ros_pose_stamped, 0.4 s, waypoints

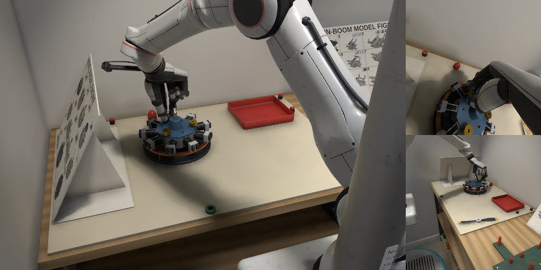R 746 197 100, -5 -9 -99, 88 -47 0, 13, tips 22 51 176, 34 84 177, 9 87 177, -14 57 90, -30 56 81. Base. Camera -247 370 628, 82 -24 -52, -29 -96 -2
pose: {position: {x: 0.7458, y: 0.1970, z: 0.0995}, orientation: {x: 0.856, y: 0.515, z: -0.045, w: 0.025}}
gripper: {position: 0.0130}
thumb: {thumb_x: 0.0216, thumb_y: 0.0512, thumb_z: 0.1758}
index: {index_x: 0.0337, index_y: 0.0842, index_z: 0.1774}
middle: {middle_x: 0.0088, middle_y: 0.0869, middle_z: 0.1772}
ring: {ring_x: -0.0138, ring_y: 0.0571, ring_z: 0.0899}
little: {little_x: -0.0301, little_y: 0.0561, little_z: 0.0812}
base: {forward: 0.0000, left: 0.0000, turn_left: 0.000}

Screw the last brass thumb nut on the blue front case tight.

pose: {position: {x: 0.7469, y: 0.1971, z: 0.1003}, orientation: {x: 0.945, y: 0.323, z: -0.052, w: 0.018}}
gripper: {position: 0.0003}
thumb: {thumb_x: 0.0245, thumb_y: 0.0803, thumb_z: 0.1646}
index: {index_x: 0.0308, index_y: 0.0702, index_z: 0.1722}
middle: {middle_x: 0.0083, middle_y: 0.0735, middle_z: 0.1720}
ring: {ring_x: -0.0137, ring_y: 0.0583, ring_z: 0.0832}
little: {little_x: -0.0298, little_y: 0.0578, little_z: 0.0757}
base: {forward: -0.0001, left: -0.0002, turn_left: -0.001}
